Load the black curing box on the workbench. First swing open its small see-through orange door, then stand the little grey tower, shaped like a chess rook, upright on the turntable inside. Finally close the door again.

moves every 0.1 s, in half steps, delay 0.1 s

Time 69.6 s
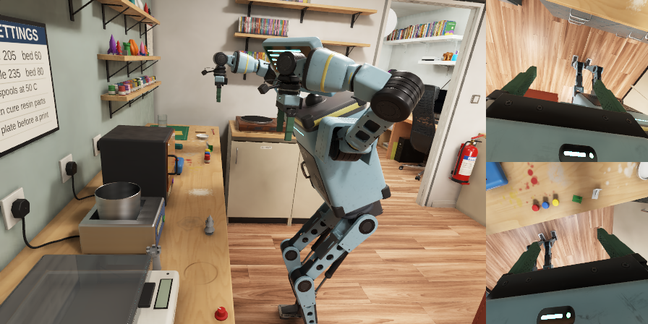C519 R469556668500600500490499599110e544515682 L537556484501600500490500600110e596514437

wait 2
L498500496501498502500
R500500500 L497498490502496504500
L496498482504494504500
L495498476505492506500e517516489
L492500470505490506500e521518488
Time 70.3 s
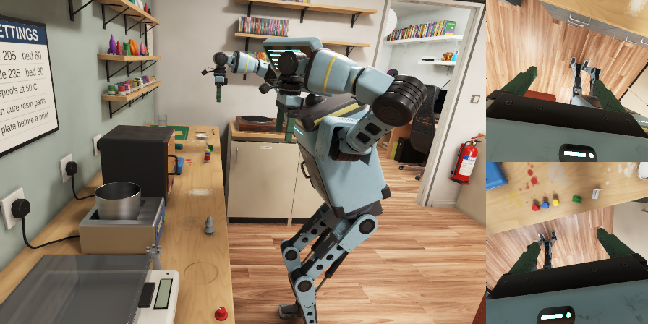C519 R469556668500600500490499599110e544515682 L536556480497600502486497599110e599517435

L490500467508488507500e520528481
L489502461512486510500e521538479
L487504455512484512500e522544476
L486508453512484512500e519548475
L485512452512484512500e516556474
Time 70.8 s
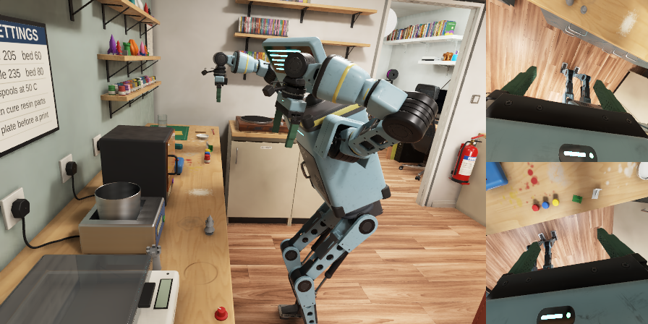C519 R469556668500600500490500599110e544515682 L533556469487598512474485595110e604528429

L482516451514484511500e512562474
L479520453516484510500e506564477
L473526455516486510500e500568478
L470532461515488508500e489572478
L463536469515490508500e479572481
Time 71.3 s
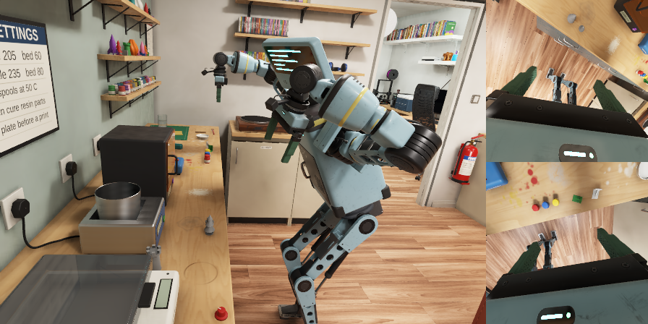C519 R469556668500600500490500599110e544515682 L526563457475594524463468587110e605547422

L458540478516492505500e472572485
L452542488514494506500e461568488
L444542499512496505500e452568493
L436540511511500504500e438562497
L433538522508502503500e430552503
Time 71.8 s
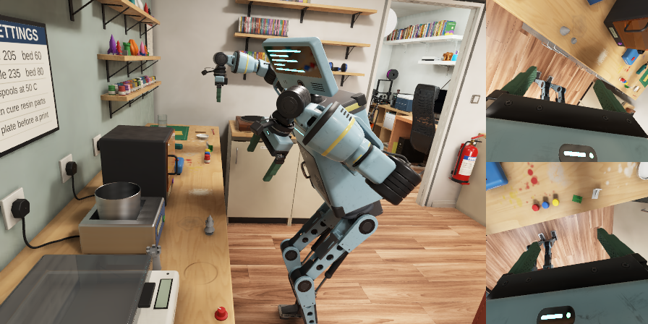C519 R469556668499600500490499599110e545514682 L512574455469589535462455581110e593566420

L428534536504504503500e424542509
L427526547500508504500e416532515
L426516554497510504500e416518519
L430514561493510504500e416506524
L432508565489510505500e418498527
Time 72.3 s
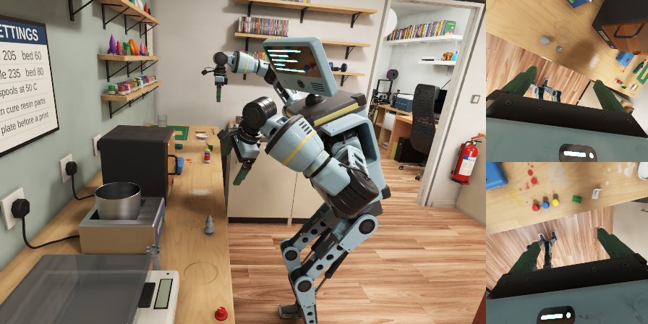C519 R469556668500600501490499599110e544515682 L493580468470588536469455584110e570573424

L435500568487510506500e420492533
L441494570483510506500e422480536
L445490570481510507500e429468537
L451488567479510508500e436466538
L455482562478508511500e444460539
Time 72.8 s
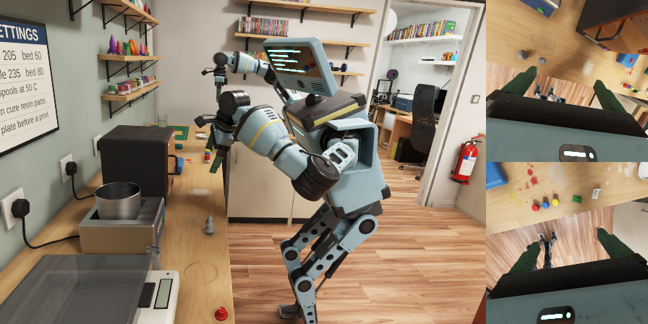C519 R469556668500600501490499599110e544515682 L476579486468591525480468593110e549567434

L461482557478508511500e449456541
L465480551478506511500e455460540
L469478545478506511500e461456539
L473480540478504511500e470456535
L479478535480504510500e476460532
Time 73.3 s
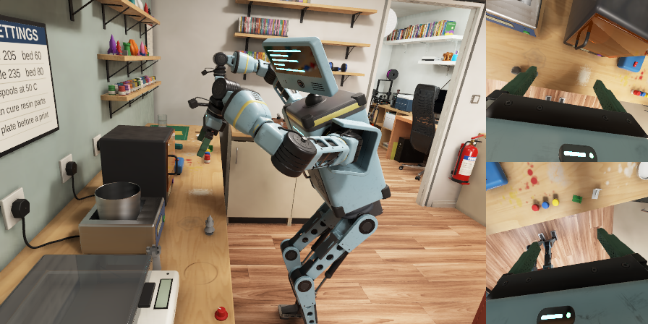C519 R469556668500600501490499599110e544515682 L467574500460591508488486598110e537555444

L483482529482502509500e478466529
L484484521487502509500e484474526
L487486518488502508500e491476518
L493490512491500504500e494480514
L495490509493500504500
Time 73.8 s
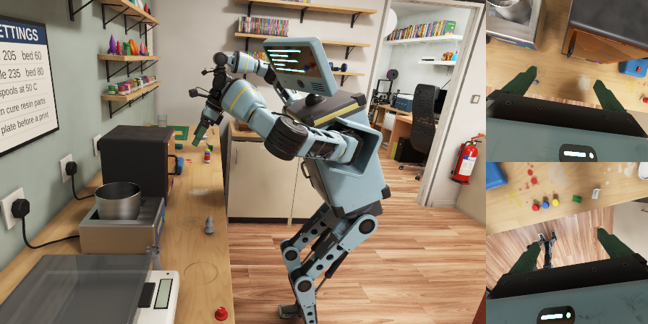C519 R469556668500600501490499599110e544515682 L463569506454589497490499600110e533547451

hold
L498498501
hold
hold
L491510500501500497490
L479522499502500495465
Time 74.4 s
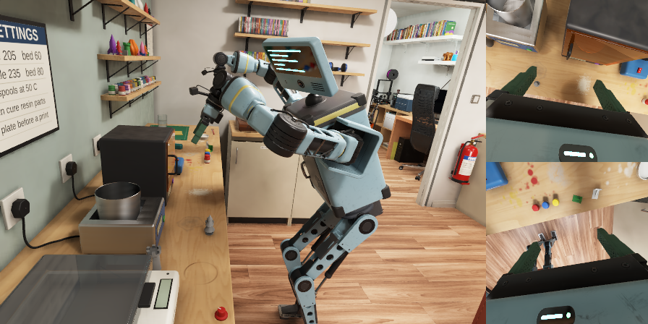C519 R469556668500600500490499599110e544515682 L462569506454588495490500600110e532547452

L466538499502500490500
L454548498501502488460
L448554499502502486460
L450554498502500486460
L457554499501500488460
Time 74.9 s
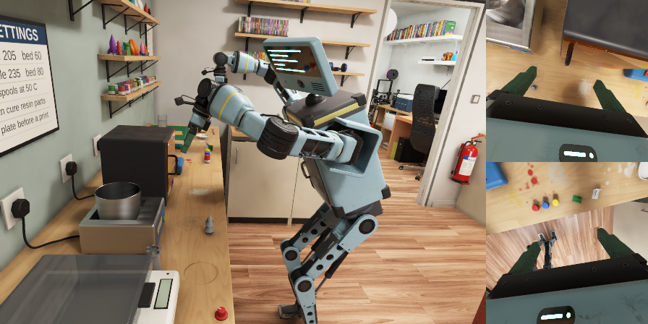C519 R469556668500600501490499599110e544515682 L451581505464593497491499600100e526552459

L466550499500500491460
L479538499500500496460
L493526499500500500466
hold
L500502500
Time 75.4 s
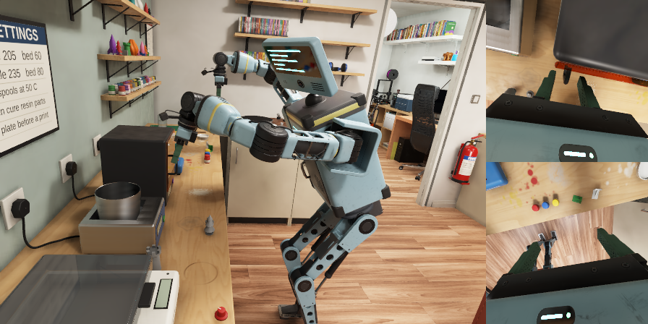C519 R469556668500600501490499599110e544515682 L445591505469595498491500600030e523556462

hold
L500500500500500500470
hold
hold
hold
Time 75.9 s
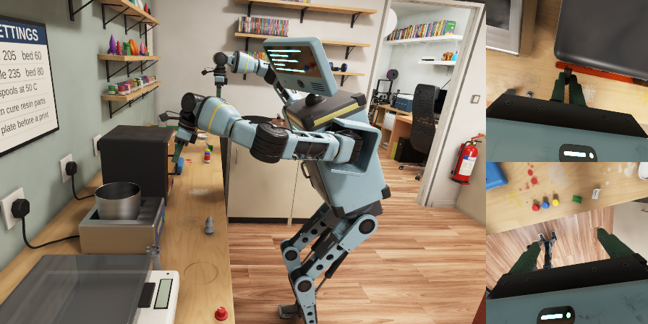C519 R469556668500600501490499599110e544515682 L445591505469595497491500600007e523556462

hold
L507500505502496499500
L517500507501490497500
L532500511500482496500
L546500517501474493500
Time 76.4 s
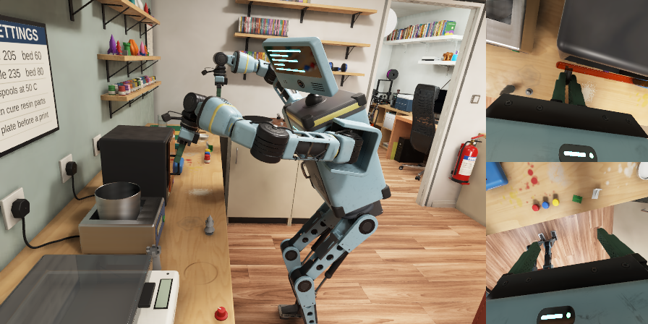C519 R469556668500600501490499599110e544515682 L449591506470595495483500599008e524556461

L556502523503470492500
L559502529505468491500
L560502535504468489500
L557502539504468489500
L553502543505468491500
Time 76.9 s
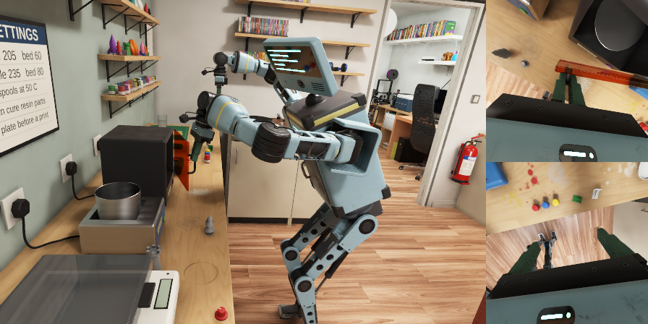C519 R469556668500600501490499599110e544515682 L464591513478597489453499588008e524555461

L550502547505468491500e495482516
L547502550505468491500e495470521
L545502554505468491500e493466526
L539502556505468493500e490470529
L536502558505468493500e487480533
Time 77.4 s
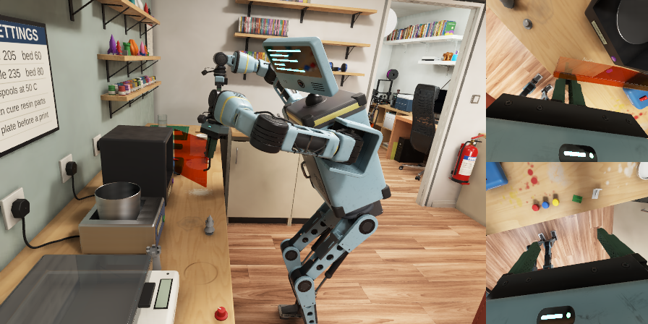C519 R469556668500600501490499599110e544515682 L476591526487598487427499569008e522548467

L530502561507468492500e485490537
L527502563508468494500
L523502564506468495500
L518502567506468495500
L513502567509468496500
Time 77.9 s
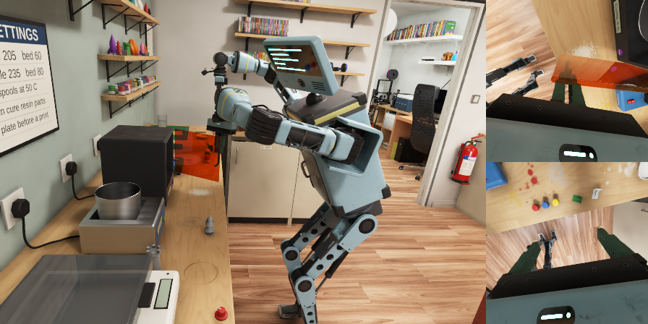C519 R469556668500600501490499599110e544514682 L483591542495599490409499542008e518546478

L509502567509468496500
L504502567507468496500
L498502568507468496500
L494502565510468497500
L490502561510470497500
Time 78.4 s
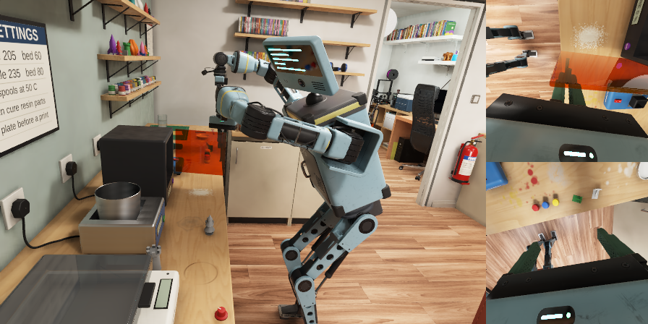C519 R469556668500600501490499599110e544514682 L484591559499600496401499511008e515546491

L488502553508474498500
L489502541506480499500
L492502529504488500500
L494502519504494500523
hold
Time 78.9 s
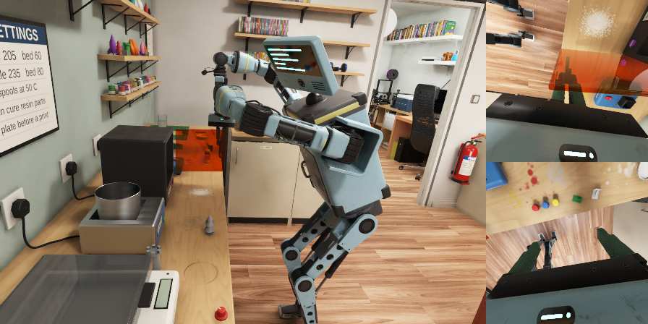C519 R469556668500600501490499599110e544514682 L481591569499600500400499493017e514546500

hold
L500500500
hold
hold
L500484500
L500464500500500500505
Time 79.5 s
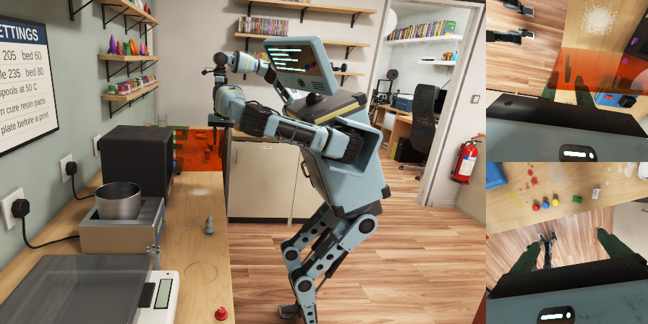C519 R469556668500600500490499599110e544514682 L481590569500600501400500493032e514546500

L501434502
L501412497499502498508
L498406479497506499500e523436502
L497418453496512500500e529428481
L492448421494518501500e523450453
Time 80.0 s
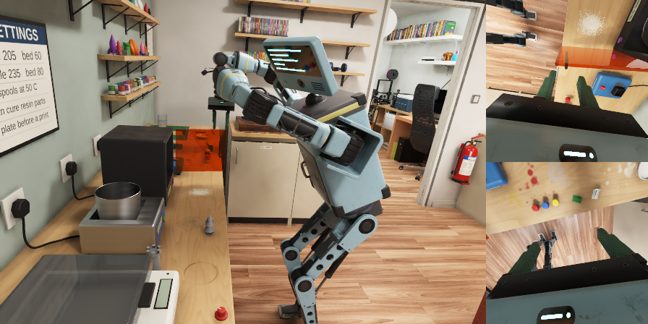C519 R469556669500600500490500599110e544515682 L481569564500600499400500498040e519532500

L488478399494522501504e521466429
L485498389491524500500e517486422
L485498389491526500500e517496422
L486500391492526502500e518500424
L486500391492524502504e529490428
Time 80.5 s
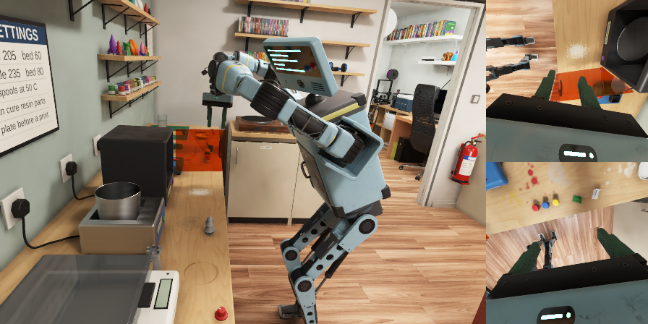C519 R469556668500600500490500599110e544515682 L477566535498600492402500521044e524528480

L485500389492524502500e532492430
L486498391492524502500e528502435
L484498392491524504500e528510435
L484500392491524504505e530510438
L486500391493524504500
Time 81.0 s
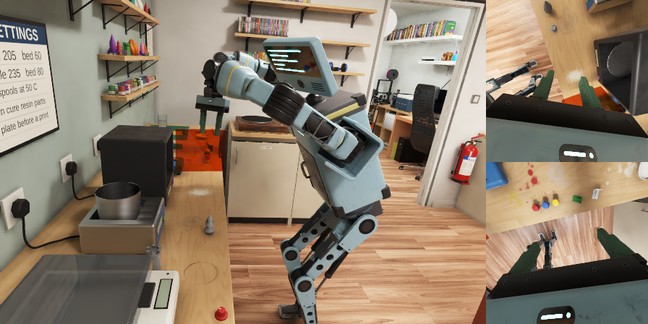C519 R469556668500600500490500599110e544515682 L474566505492599485410499543053e533529462

L486500391493526504500
L484506392491526504500
L484512392489526505504
L483524394488528508500
L483534399487528511500
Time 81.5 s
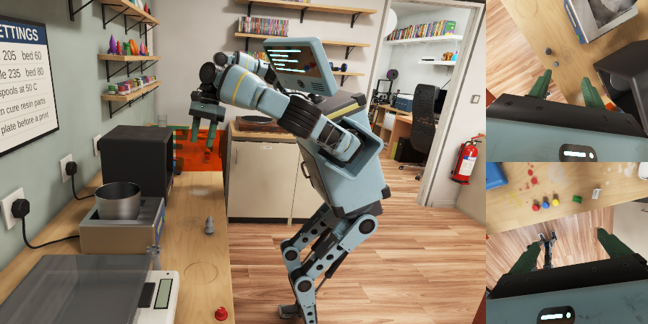C519 R469556668500600500490500599110e544515682 L470569476483597480423500564057e542535446

L484548405487528513500e545532446
L483558412486530516504e548536447
L483564417485530519500e550542448
L482566419487528518500
L484568419487530520500
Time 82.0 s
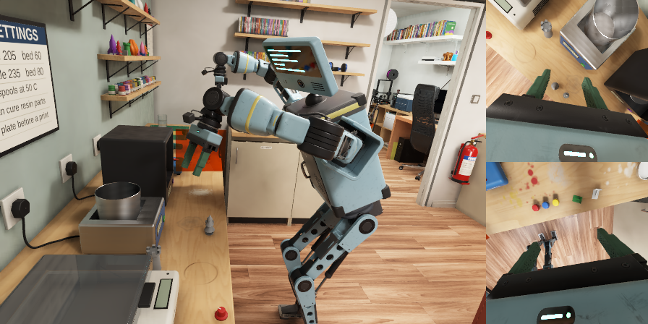C519 R469556668500600500490500599110e544515682 L466585452463590476444500583061e555546433

L485566420488530521504
L483566421490528521500
L484564423490528521500
L484564423493530521500
L483562426495530522504
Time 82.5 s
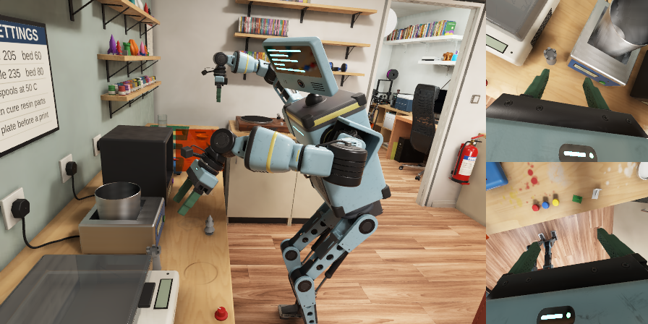C519 R469556668500600500490500599110e544515682 L462603430441579481470500595065e570559424

L487556433496524520500
L489546447497520517500
L491532464497514513500
L495518476499508507500
L499508489500504504500
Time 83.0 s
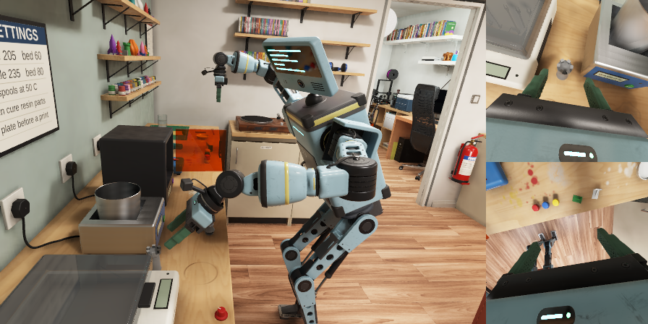C519 R469556668500600500490500599110e544515682 L459614418429570491487500599069e575564422

hold
L500500500500500500500
hold
L498500501
hold
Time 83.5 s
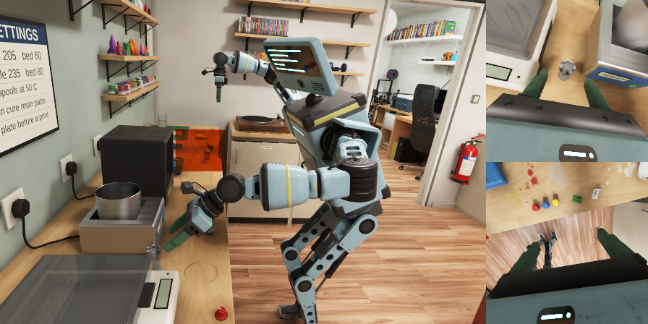C519 R469556668500600501490499599110e544515682 L459614417428569491488500599069e575564422

hold
L493506499500500504500
L486516498499500512493
L475532495496498520500
L465540493495498527495
L460542495496500524500
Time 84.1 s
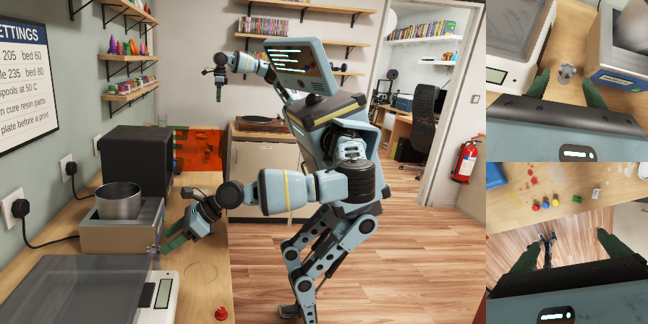C519 R469556668500600500490499599110e544515682 L455619416421561489487500599058e573567423

L461538497498502519500
L468528498
L479520499
hold
L497502499
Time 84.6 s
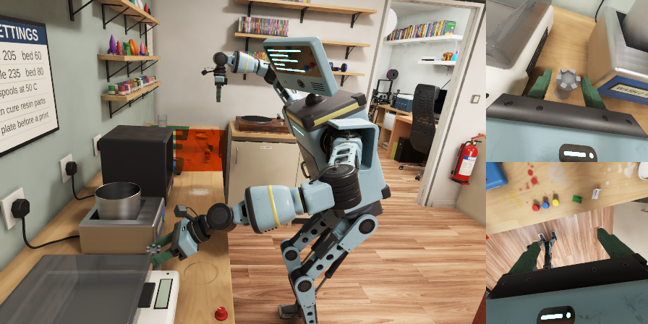C519 R469556668500600501490499599110e544515682 L447627416415552490488500599058e566572425

hold
L500500500500500500460
L500500500500500500460
L500500500500500500460
L500500500500500500462
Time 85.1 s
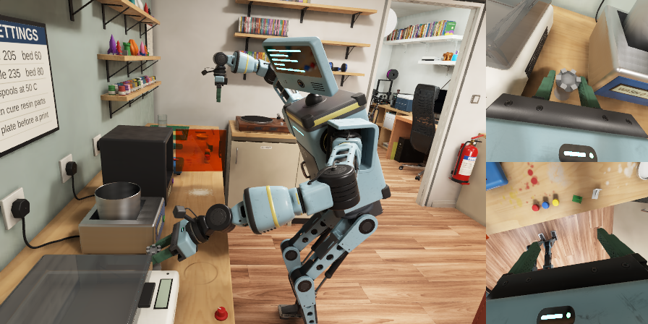C519 R469556668500600500490499599110e544515682 L447627416415552490488500599038e566572425

hold
hold
L502486499e504488498
L507470501e511478495
L523448502
L541432506
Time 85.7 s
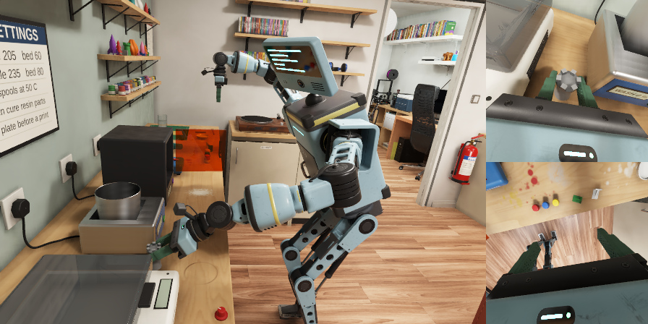C519 R469556668500600501490499599110e544515682 L448623416415552489488500599037e569568424

L552426519
L552432537
L532452565500502500500
L510472589500504500500
L496488600500504500500
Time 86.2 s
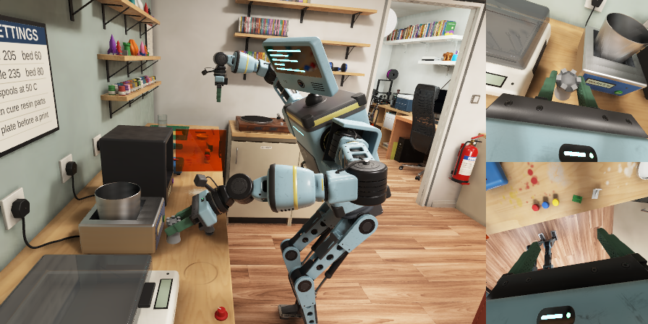C519 R469556668500600500490499599110e544515682 L459606427415552490488500599037e581565421

L491496603500504500500
L489500604500504500500
L487498605500506500500e453492512
L487498605
L488498602500504500500
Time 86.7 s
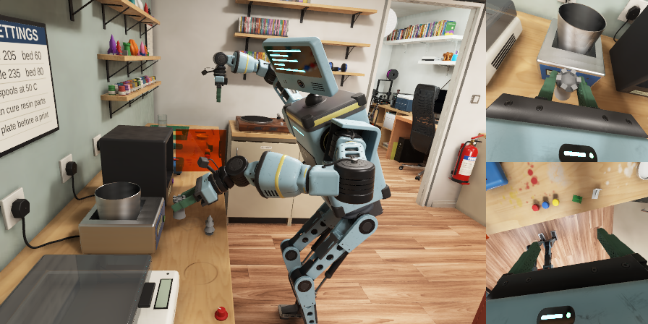C519 R469556668500600501490499599110e544515682 L456605455415552493492500600037e569565424

L488500602502504499500
L490498601500504500500
L489498604500504500500
L489500604500504500500
L489498604500504500500e434496542
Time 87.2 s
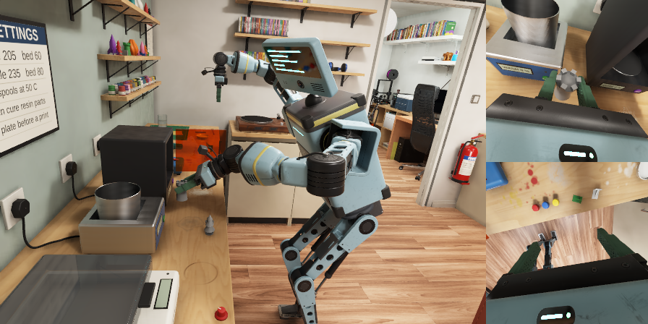C519 R469556668500600501490499599110e544515682 L453605483415552496496500600037e552566432

L491498603500504500500e433494549
L488498602500504500500e435498553
L488502602500504500500e436502556
L484498599500504500500e436500565
L479498593500504500500e442500567
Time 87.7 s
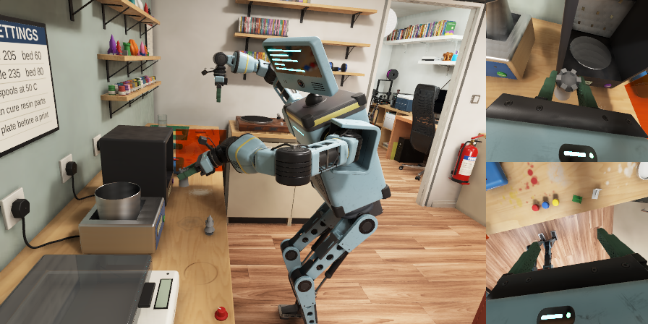C519 R469556668500600501490499599110e544515682 L449605510414552500499500600037e534565447

L465500569500504500500
L454502538
L458502514
L473502504
L488500499
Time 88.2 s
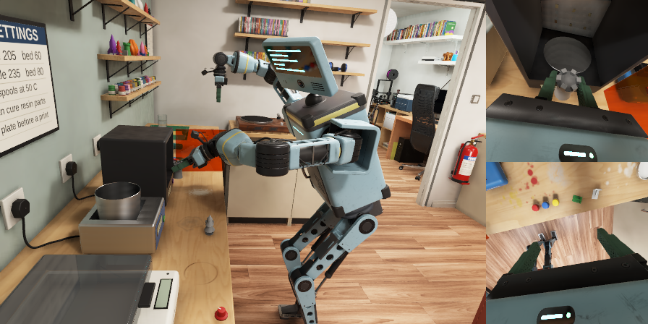C519 R469556668500600501490499599110e544515682 L439605523415552501501500600037e526566457

hold
hold
L485500501
L467500501
L444500503501500502500
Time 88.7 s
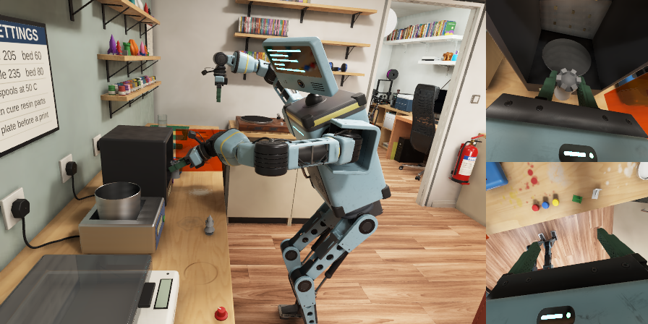C519 R469556668500600501490499599110e544515682 L436605523415552501501500600037e525566459

L426500503
L421500503
L423500502
L432500502
L443502502
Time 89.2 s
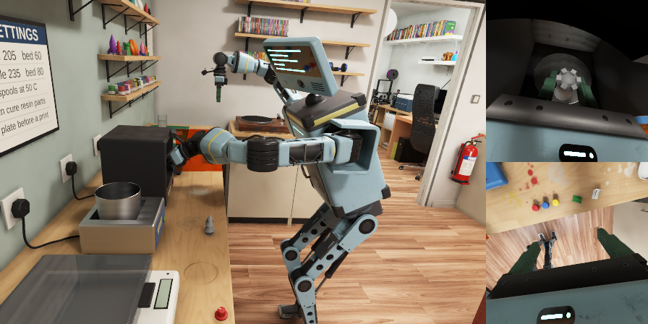C519 R469556668500600501490499599110e544515682 L417605524414551501501500600037e518567471

L464506500
L485510501498500501524
L496508502
L500504500
hold
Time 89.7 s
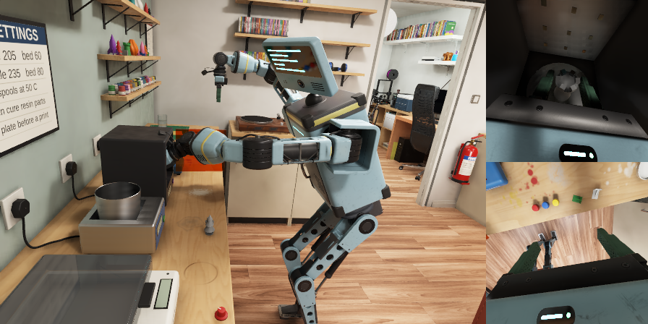C519 R469556668500600501490499599110e544515682 L410607524414551501501500600061e517568475

hold
hold
L515498499
L535498498
L559496498
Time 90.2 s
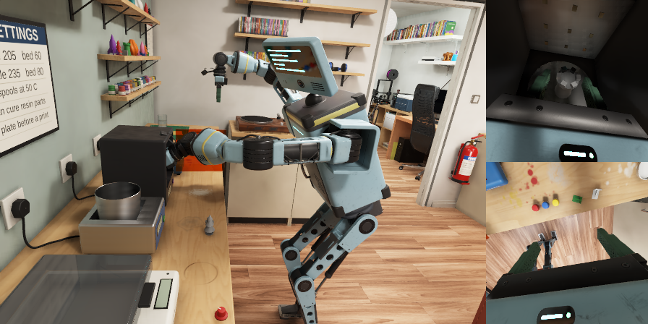C519 R469556668500600500490500599110e544515682 L414607524414551501501500600061e518568472

L581496498502500499500
L597494499
L602490499501498497500
L598478500501492493500e518474469
L587466504499484485497
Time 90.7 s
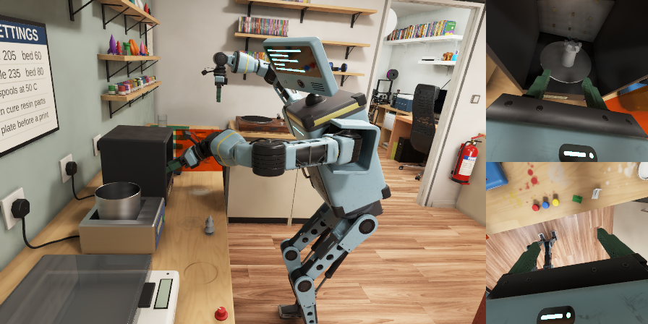C519 R469556668500600500490500599110e544515682 L439604524415553500499499600061e525565458

L560460508501476479500
L535456512503472474500
L519454511503472474500
L517454512505472475500
L518454513505472475500
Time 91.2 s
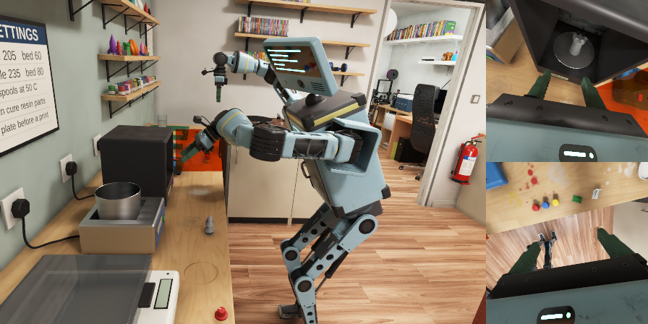C519 R469556668500600501490499599110e544515682 L449592526431570482474499597058e521555466

L518454513507472474496
L518454513508472476500
L518454513509472478500
L516452514512474479500
L517454516513474478497e497460544
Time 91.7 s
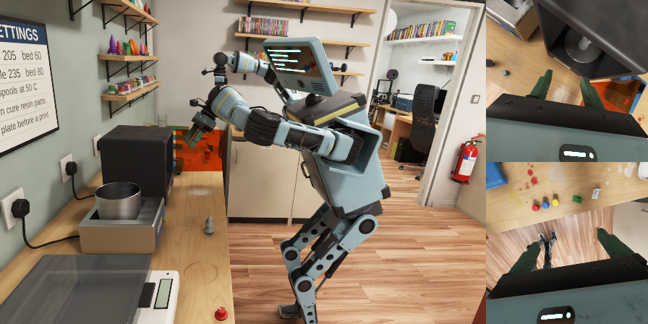C519 R469556668500600501490499599110e544515682 L453579529454585474450499587054e518546479

L517456516514472479500e503446543
L518456518513472482500e506444544
L522460522513470482500e510450542
L525468528514470484500e511454541
L526476534513470487500e513458540
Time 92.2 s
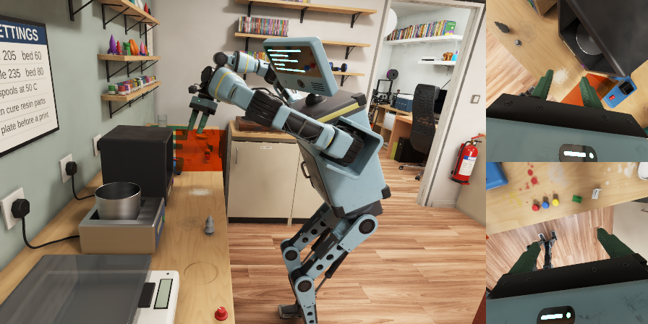C519 R469556668500600501490499599110e544515682 L459569535477594476428500570051e520532490

L528482538514468488497e510468538
L532488542513466491500e503486532
L534496546512466492500e501494529
L534500550512466492500e501496529
L534500550513466494500e501494524
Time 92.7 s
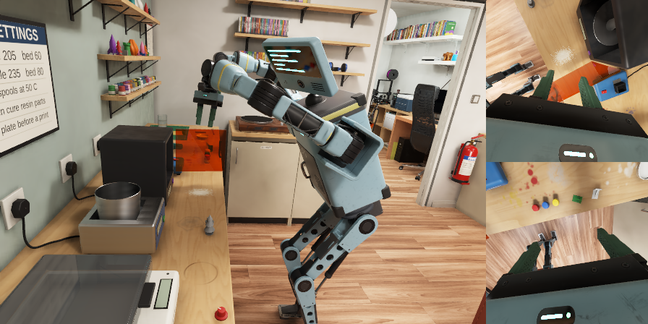C519 R469556668500600501490499599110e544515682 L467566547492598483410500543048e521528499

L536502551513466494500
L534502550513466496497
L534502550512466496500
L534504550513466498500
L534512550514466497500
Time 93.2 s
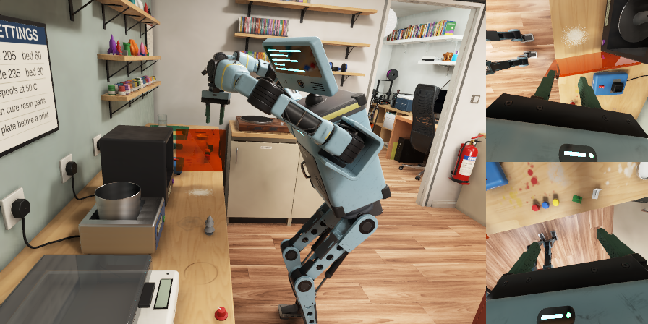C519 R469556668500600500490499599110e544515682 L477566561499600493401500512045e521527503

L529524546513468498500
L520546530509478500500
L510560515504488500500
L504552503
L501532497
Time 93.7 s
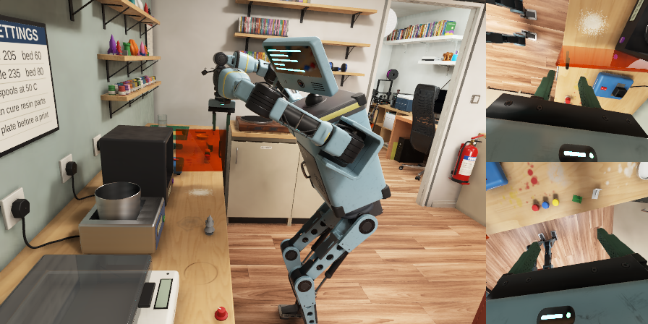C519 R469556668500600500490499599110e544515682 L481578568500600500400500494045e519532502

L499514498
L500504500
hold
hold
L498512501500500500494
L498526501500500500487
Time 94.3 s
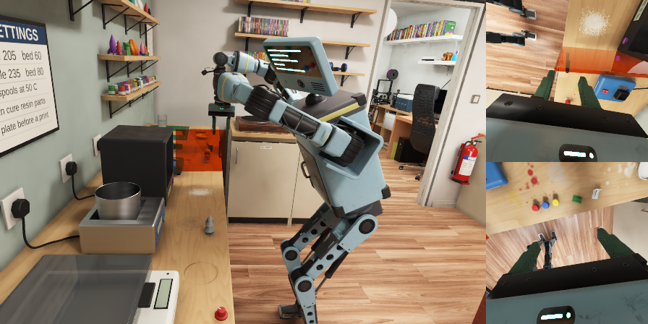C519 R469556668500600500490499599110e544515682 L481580568500600500400500494045e518533501

L499542503
L498548501500500500497
L498542501
L498524501
L501512502
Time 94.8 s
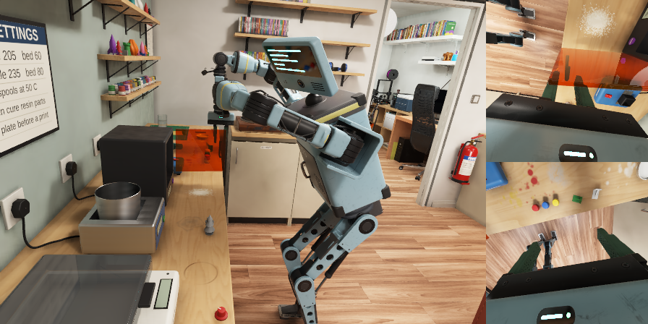C519 R469556668500600500490499599110e544515682 L481591568500600500400500495030e517538500

hold
L500500500
L499498498500498500470
hold
L500500500500500500500
